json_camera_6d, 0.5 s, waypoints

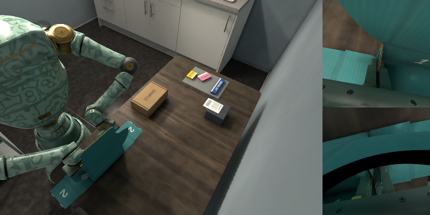R -379 303 913, -9 59 80, -61 60 -51, 18. L -220 197 989, 53 80 29, -62 60 -51, 3. Base. Camera 945, 4 -61 -79
{"right": {"position": [-0.379, 0.303, 0.913], "rotation": [0.787, 0.536, -0.306, -0.611, 0.603, -0.514], "gripper": 0.018}, "left": {"position": [-0.220, 0.197, 0.989], "rotation": [0.576, -0.088, -0.813, -0.622, 0.598, -0.506], "gripper": 0.003}, "base": [0.000, 0.000, 0.000]}

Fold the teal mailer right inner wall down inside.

{"right": {"position": [-0.378, 0.261, 0.845], "rotation": [0.785, 0.542, -0.301, -0.611, 0.596, -0.520], "gripper": 0.014}, "left": {"position": [-0.217, 0.205, 0.997], "rotation": [0.574, -0.093, -0.813, -0.621, 0.597, -0.507], "gripper": 0.004}, "base": [0.000, 0.000, -0.001]}
